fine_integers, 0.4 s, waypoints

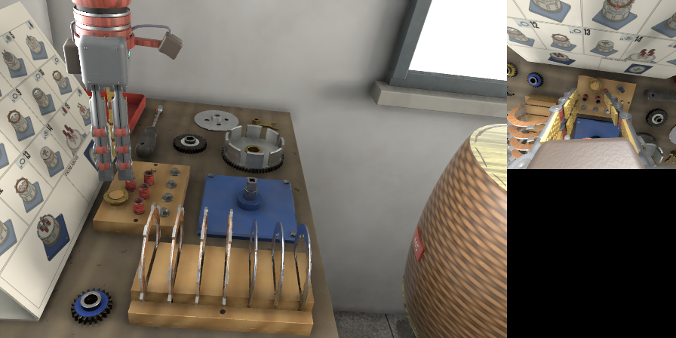R 692 104 936, -1 0 -100, 41 -91 -1, 54. Base. Camera 432 551 1256, 11 -83 -55, -97 -20 12
69244,10396,93624,-30674,-6538,186,5427,0,0,0

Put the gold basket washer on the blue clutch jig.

70394,9843,90485,-30695,-6823,52,5428,0,-5,-2
